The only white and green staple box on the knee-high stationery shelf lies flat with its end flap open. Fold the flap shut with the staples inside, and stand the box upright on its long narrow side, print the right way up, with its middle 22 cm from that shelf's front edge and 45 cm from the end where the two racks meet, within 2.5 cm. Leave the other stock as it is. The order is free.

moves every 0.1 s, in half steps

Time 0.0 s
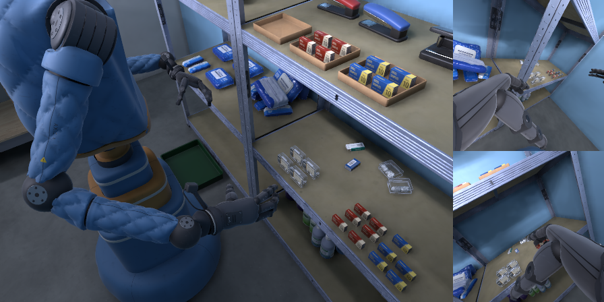C544 R496666384524541588597497475096t517487622i529606624m506607625r482607621e391621358 L445681512502553415401489491096t517513622i529394624m506393625r482393621e348641529

R498498501 L498498501
Rm500498500
Rm500481499r501490501
Rm500456486r504458495
Ri500499500m500444464r505437468
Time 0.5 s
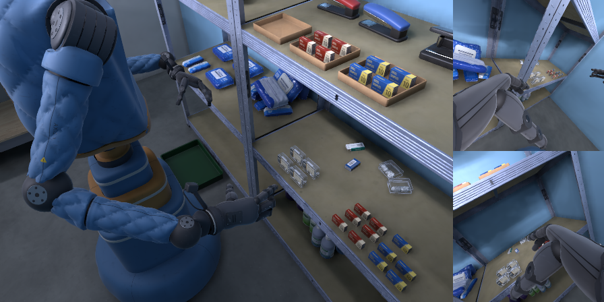C544 R496666384523541588597497475086t517487622i529606624m506574618r485579620e391621358 L445681512502553415401489491096t517513622i529394624m506393625r482393621e348641529

Rm500458457r504448448
Rm500481468r501476453
Rm500495486r500496476
Rm500498493r500500492
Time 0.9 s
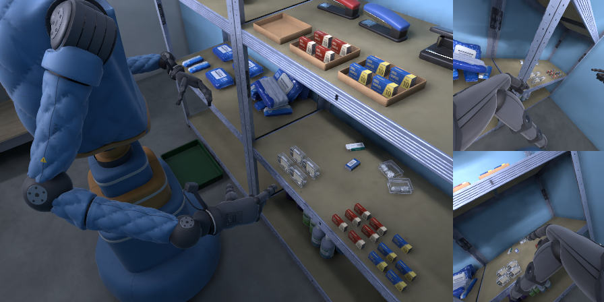C544 R496666384523541588597497475071t517487622i529605624m506544579r487540569e391621358 L445681512502553415401489491096t517513622i529394624m506393625r482393621e348641529

Rm500500496
R497498499m500500497 L499500498
R497504499e501512509 L499506498e498506504
R499514498e501526516 L497514499e498514508
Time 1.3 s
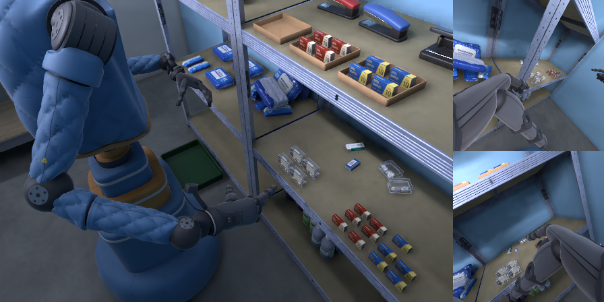C544 R496668384523541588597497475071t517487622i529605624m506544575r487540567e391622359 L445682512501553415401489491096t517513622i529394624m506393625r482393621e348641529

R500522500e502534518 L498522501e496524509
R498528501e501538516 L498528501e498530508
R498534501e502542518 L497534499e498536508
R497540499e503546519 L497542499e498538508
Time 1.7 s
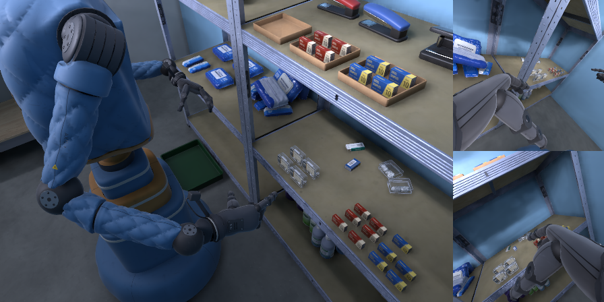C544 R496675384523541588597497475071t517487622i529605624m506544575r487540567e392630363 L445690512501553415401489491096t517513622i529394624m506393625r482393621e348647531

R497548499e507550522 L497548499e501540509
R498548501500500500500e507548519 L498548501e503540508
R499544498e505544516 L500546500e503540508
R497540499e504542514 L499540498500500500500e500538507
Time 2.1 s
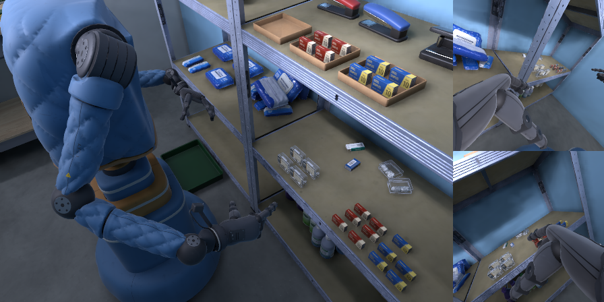C544 R496686384524541588597498475071t517487622i529605624m506544575r487540567e393641367 L445701512501553415401489491096t517513622i529394624m506393625r482393621e348656533

R498538501e506540513 L497538499e500538507
R498534501e505538511 L497536499e499538506
R499536498e505540511 L498536501e500538507
R499540498e506540513 L498540501e502538506
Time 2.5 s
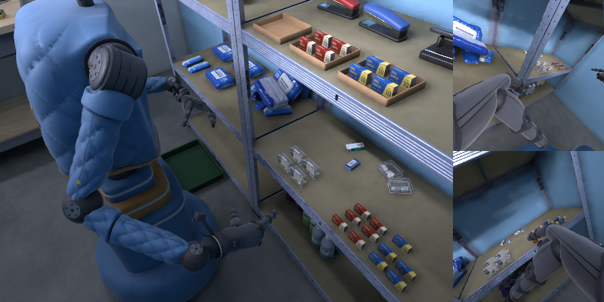C544 R496694384523541588597498475071t517487622i529605624m506544575r487540567e394650370 L445708512501553415401489491096t517513622i529394624m506393625r482393621e348664534

R498538501e505540511 L500540500498500501500e502538506
R498536501e504538510 L499536498e500538507
R499538498498500501500e506540510 L497538499e500538507
R499538498e508540512 L497538499e499538506
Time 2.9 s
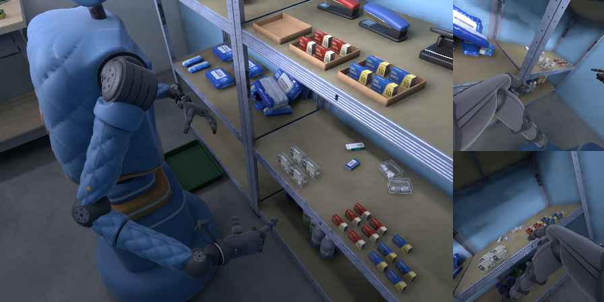C544 R496704384523542588597498475071t517487622i529605624m506544575r487540567e395658372 L445718512501552415401488492096t517513622i529394624m506393625r482393621e348672536

R498540501e508540512 L498540501e502538506
R498538501e508540512 L498540501e500538507
R500538500e508540512 L500538500e500538507
R500540500e508540512 L499540498e500538507
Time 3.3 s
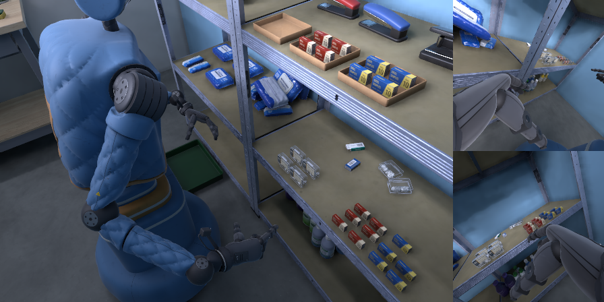C544 R496713384523542588597498475071t517487622i529605624m506544575r487540567e396667375 L445727512501552415401488491096t517513622i529394624m506393625r482393621e347681537

R497542499e509540513 L497542499e501538509
R497538499e508540512 L498538501e500536507
R498538501e508538512 L500538500e502536506
R498536501e509538511 L499538498e502536506
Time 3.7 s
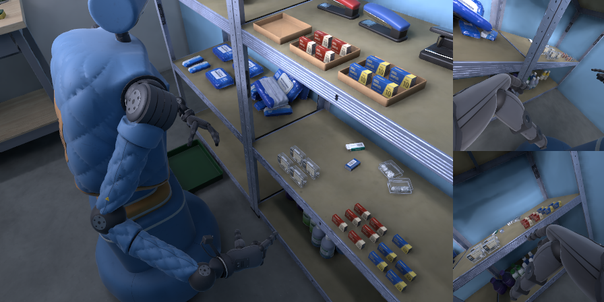C544 R496722384523542588597498475071t517487622i529605624m506544575r487540567e398675378 L445737512501552415401488491096t517513622i529394624m506393625r482393621e347689539

R499538498e509538511 L499538498e501536509
R499538498e509538511 L499538498e501536509
R500540500e510540512 L500540500e503536508
R498538501e510540512 L498538501e501534509
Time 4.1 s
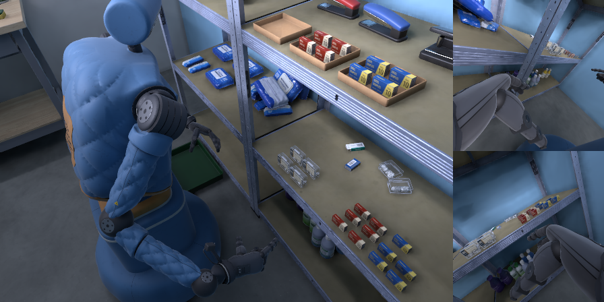C544 R496731384523542588597498475071t517487622i529605624m506544575r487540567e399684380 L445746512501552415401488491096t517513622i529394624m506393625r482393621e347697540

R497538499e510538512 L498538501e501534509
R497536499e510538512 L500536500e501534509
R500536500e512540511 L500536500e502534511
R500538500502500499500e513540513 L500538500e502534511
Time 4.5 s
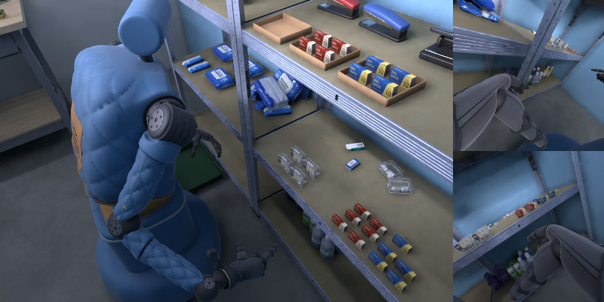C544 R496740384523542588597498475071t517487622i529605624m506544575r487540567e401692383 L445754512501552415401488491096t517513622i529394624m506393625r482393621e348704542

R500538500e513540513 L500538500e502532511
R500534500e510538512 L500532500502500499500e501530513
R500526500e508534512 L500526500e500528514
R498520501e506528510 L497520499e499524513
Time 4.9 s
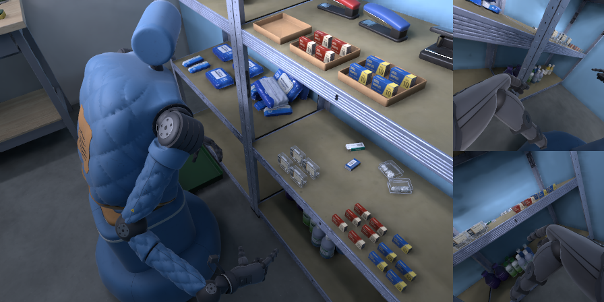C544 R496747384523541588597498475071t517487622i529605624m506544575r487540567e403700386 L445762512501553415401489491096t517513622i529394623m506393625r482393621e348711545

R498512501e505520508 L498512501e500514512
R499504498e504512507 L500504500499500498500e502504511
Re504504502
L499500498500500500500
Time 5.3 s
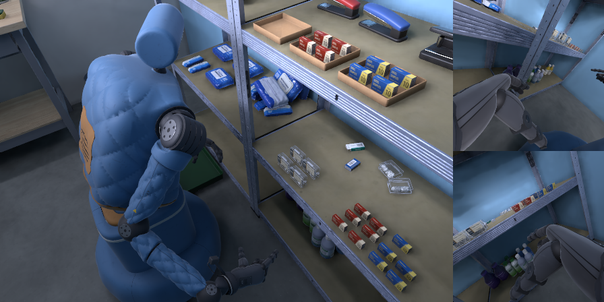C544 R496748384523541588597498475071t517487622i529605624m506544575r487540567e404703388 L445762512502553415401489492096t517513622i529394623m506393625r482393621e347712547

hold
hold
R508492509502496496500t500502500i499496501 L498498501
R520484520506490494500t500507502i499488502
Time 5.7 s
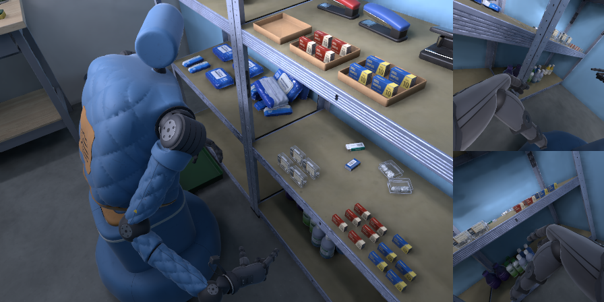C544 R497747386522540589597496477069t517487622i529603624m506544575r487540567e405703387 L445762512502553415401489491096t517513622i529394623m506393625r482393621e347712547

R540474536509484492500t500512502i498484501
R554462551513476487500t500514501i499487500
R567452564515470483500i499491500
R572444572517466482500t500505499
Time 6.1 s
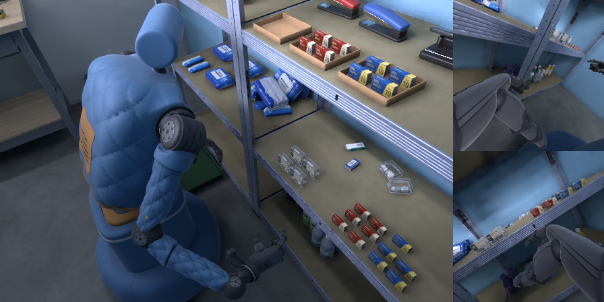C544 R509738398508529595599488496046t517503624i527586625m506544575r487540567e414708384 L445763512502553415401489491096t517513622i529394623m506393625r482393621e347712547

R574438579517462482500t500505499
R570434581514458481500t500502500i500494500m500500499
R565430584510456482500t500512501i499485499m500500497r500500497
R561426584505456482500t500502500i500501500m500500499r500500499
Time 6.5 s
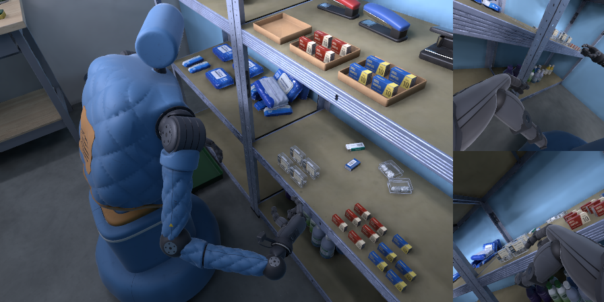C544 R523724416479520596593474526034t517509624i526576625m506544574r487540565e435713379 L445763512501553415401489491096t517513622i529394623m506393625r482393621e347712547

R558424587500454481500m500500501r500500501
R554424589494452480500r500500502
R552426593484452479500r500500501
R553430594475452480500
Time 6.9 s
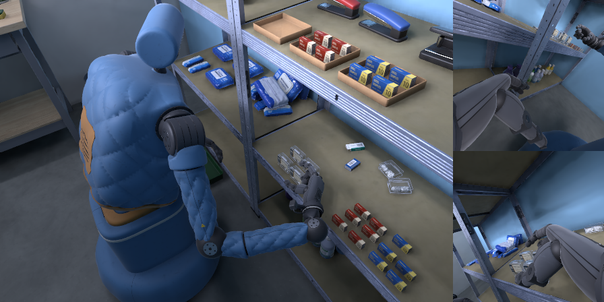C544 R534709436450533580572465559040t517508624i527585625m506544575r487540567e463712376 L445763512501553415401489491096t517513622i529394623m506393625r482393621e347712547

R557442589463458479500
R563458583453468478500
R571478574446482478500
R577496565440494477500
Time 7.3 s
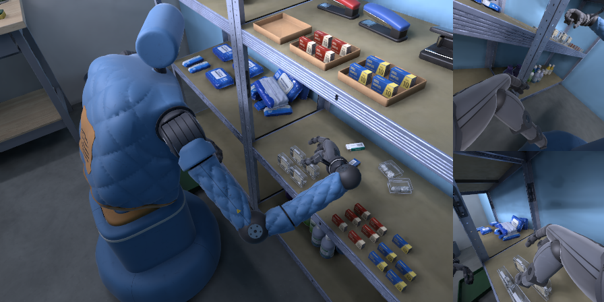C544 R549703452443565550552482584040t517508624i527585625m506544575r487540567e494699378 L445763512501553415401489491096t517513622i529394623m506393625r482393621e347712547

R585514555434506475500
R592528548433518476500
R596534543434526475500
R595536541438532473500
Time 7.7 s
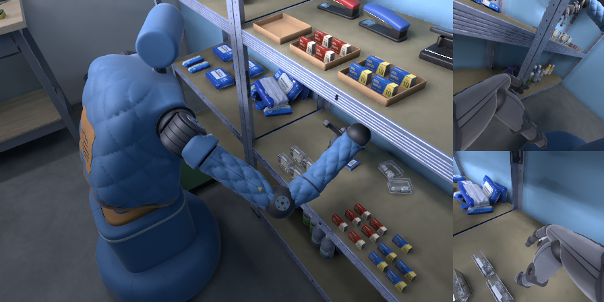C544 R569710461460590517562513577040t517508624i527585625m506544575r487540567e513687389 L445763512501553415401489491096t517513622i529394623m506393625r482393621e347712547

R589534543438536470500
R583528544443540470500
R573518548446544468500
R561510551450546466500
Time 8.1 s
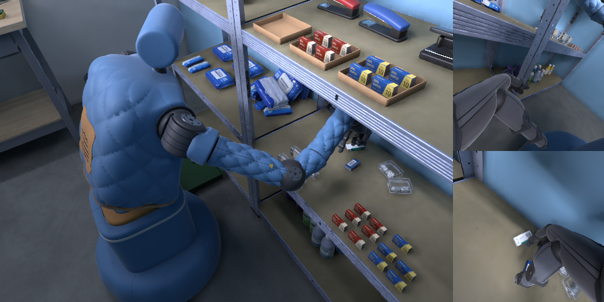C544 R588716469480597485586525545040t517508624i527585625m506544575r487540567e523681407 L445763512501553415401489491096t517513622i529394623m506393625r482393621e347712547

R547500555456548461500
R534492557461550458500
R520486554468548461500
R510482546477542465500
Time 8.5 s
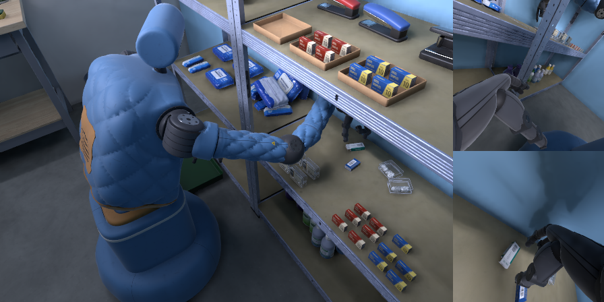C544 R595715478495594466599509511040t517507624i527585625m506544575r487540567e525677430 L445763512501553415401489491096t517513622i529394623m506393625r482393621e347712547

R503484534484530472500
R498490523490518480500
R496494512495510489500
hold
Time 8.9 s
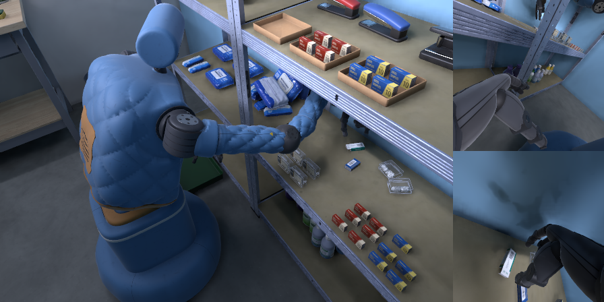C544 R596713483503591458600493493040t517507624i527585625m506544575r487540567e524675440 L445763512502553415401489491096t517513622i529394623m506393625r482393621e347712547

hold
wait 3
R496496498
hold
hold
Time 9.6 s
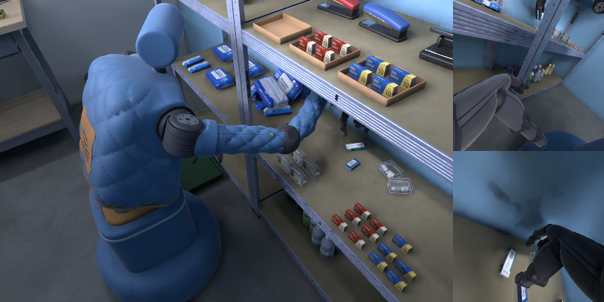C544 R596712483503591458600493494040t517507624i527585625m506544575r487540567e524675440 L445763512501553415401489491096t517513622i529394623m506393625r482393621e347712547

R501506497
R503518493
R506536491
R510546489497500499500
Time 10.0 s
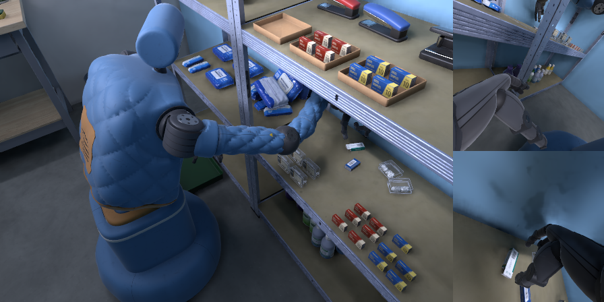C544 R597717482503591458600493493040t517507624i527585625m506544575r487540567e523677440 L445763512501553415401489491096t517513622i529394623m506393625r482393621e347712547

R508544490
R505534492
R501526497
R499520498
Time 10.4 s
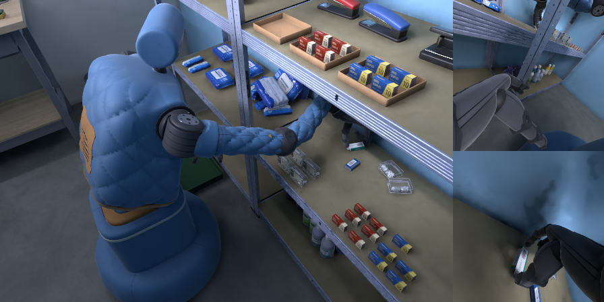C544 R598726481503590457600493493041t517507624i527585625m506544575r487540567e522679441 L445763512502553415401489491096t517513622i529394623m506393625r482393621e347712547

R499512498
R498506497
hold
hold
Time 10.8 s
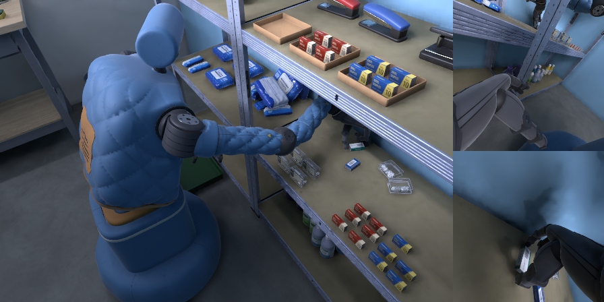C544 R599727481503590457600493494041t516507624i527585625m506544575r487540567e521679442 L445763512502553415401489491096t517513622i529394623m506393625r482393621e347712547

hold
Rt501502500i500498500
Rt501504500i500496500
hold
Ri500496500
Ri499495500
hold
Rt501499500
Ri499495500
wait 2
Ri499495499
Ri499495499
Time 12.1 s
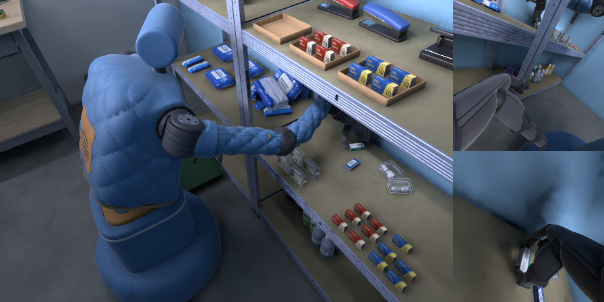C544 R599727481504590457600493494037t516508623i526578625m506544575r487540567e521679442 L445763512502553415401489491096t517513622i529394623m506393625r482393621e347712547

Ri499494500
hold
Ri499496500
Ri500494500
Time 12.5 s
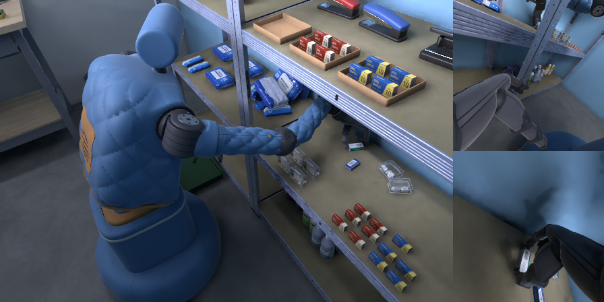C544 R599727481504590458600493494035t516507623i526574625m506544575r487540567e521679442 L445763512502553415401489491096t517513622i529394624m506393625r482393621e347712547

hold
Rt501502500i500498499
Rt501507500i500494498m500500498r500500498
Rm500500497r500500497
hold
R498496497m500500497r500500497
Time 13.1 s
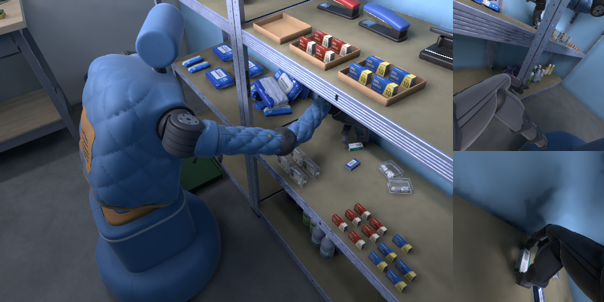C544 R599727481504590458600493494034t516508623i526572624m506544573r487540564e521679442 L445763512502553415401489491096t517513622i529394623m506393625r482393621e347712547

R498488497m500500497r500500497
R498476497
R496466498t501506500i500495500m500500497r500501498
R497468499
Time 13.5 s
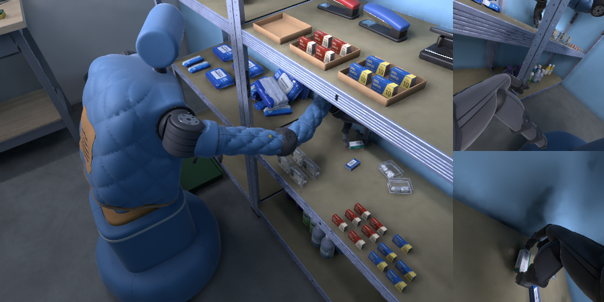C544 R598724481504590457600493494033t516508623i526572625m506544569r487540561e522679441 L445763512501553415401489491096t517513622i529394623m506393625r482393621e347712547

R499478498
R497488499
R497494499
hold
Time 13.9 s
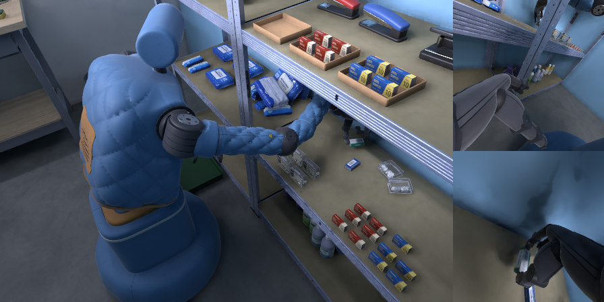C544 R598721481504590457600493494033t516508623i526572625m506544568r487541561e523678440 L445763512501553415401489491096t517513622i529394623m506393625r482393621e347712547

hold
R496494483509502499500e505502475
R496490464521508496500
R497488436535516492500
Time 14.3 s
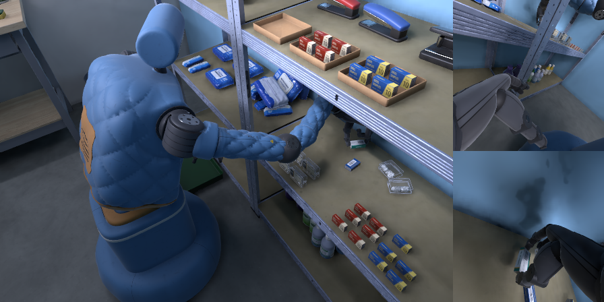C544 R598720476504594467599492489033t516508623i526572625m506544568r487541561e524679434 L445763512501553415401489492096t517513622i529394623m506393625r482393621e347712547

R497486417545522488500
R495486403552526486500
R493490403557526485500
R492496406558526487500
